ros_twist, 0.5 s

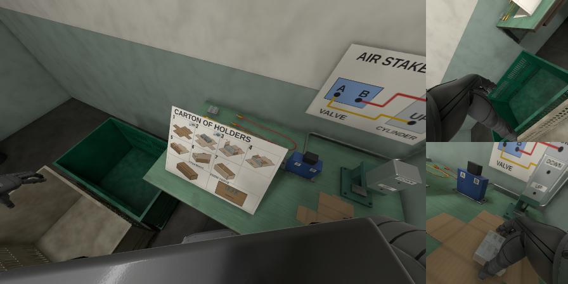R 105 -483 26, 25 26 -93, 83 -55 7, 77, tips 13 -6 105, 18 84 106, 3 84 106, -10 84 102, -23 80 90. L 354 596 128, 13 21 -97, -85 53 0, 81, tips 13 10 103, 18 -89 104, 3 -89 105, -11 -90 102, -24 -88 86. Base. Camera 121 -8 641, 57 -7 -82, -12 -99 0

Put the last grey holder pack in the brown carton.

right_twist: {linear: {x: 0.000, y: 0.001, z: 0.104}, angular: {x: 0.00, y: 0.00, z: 0.00}}
right_gripper: {position: 0.077}
right_thumb: {thumb_x: 0.000, thumb_y: 0.000, thumb_z: 0.000}
right_index: {index_x: 0.000, index_y: 0.000, index_z: 0.000}
right_middle: {middle_x: 0.000, middle_y: 0.000, middle_z: 0.000}
right_ring: {ring_x: 0.000, ring_y: 0.000, ring_z: 0.000}
right_little: {little_x: 0.000, little_y: 0.000, little_z: 0.000}
left_twist: {linear: {x: 0.000, y: 0.000, z: 0.000}, angular: {x: 0.00, y: 0.00, z: 0.00}}
left_gripper: {position: 0.081}
left_thumb: {thumb_x: 0.000, thumb_y: 0.000, thumb_z: 0.000}
left_index: {index_x: 0.000, index_y: 0.000, index_z: 0.000}
left_middle: {middle_x: 0.000, middle_y: 0.000, middle_z: 0.000}
left_ring: {ring_x: 0.000, ring_y: 0.000, ring_z: 0.000}
left_little: {little_x: 0.000, little_y: 0.000, little_z: 0.000}
cmd_vel: {linear: {x: 0.000, y: 0.000}, angular: {z: 0.000}}
